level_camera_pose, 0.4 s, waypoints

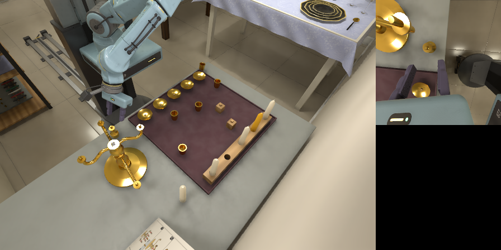R -274 592 472, -22 90 -39, -87 0 49, 47. Camera 684, 2 82 58, 100 -2 0
R431648368478590461413500549047

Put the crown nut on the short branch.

R428664361478590462413500549047
